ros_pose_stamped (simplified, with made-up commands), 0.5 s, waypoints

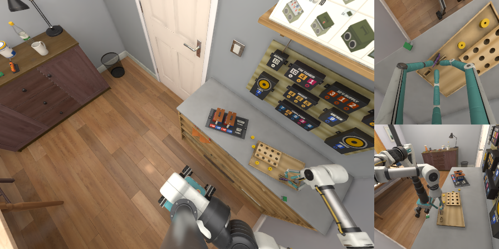R 489 -413 82, 0 -1 -100, 90 43 0, 20, tips 0 -16 200, 14 8 199, -14 9 199. Base. Camera 49 27 1044, 31 26 -91, 63 -77 -1
pose: {position: {x: 0.4892, y: -0.4131, z: 0.0818}, orientation: {x: 0.532, y: 0.846, z: -0.003, w: 0.002}}
gripper: {position: 0.0203}
thumb: {thumb_x: 0.0000, thumb_y: -0.0163, thumb_z: 0.1996}
index: {index_x: 0.0144, index_y: 0.0081, index_z: 0.1993}
middle: {middle_x: -0.0144, middle_y: 0.0085, middle_z: 0.1993}
base: {forward: 0.0000, left: 0.0000, turn_left: 0.000}

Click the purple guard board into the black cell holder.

pose: {position: {x: 0.4903, y: -0.4123, z: 0.0473}, orientation: {x: 0.532, y: 0.846, z: -0.003, w: 0.002}}
gripper: {position: 0.0201}
thumb: {thumb_x: 0.0000, thumb_y: -0.0159, thumb_z: 0.1996}
index: {index_x: 0.0141, index_y: 0.0081, index_z: 0.1991}
middle: {middle_x: -0.0152, middle_y: 0.0092, middle_z: 0.1991}
base: {forward: 0.0000, left: -0.0001, turn_left: 0.000}
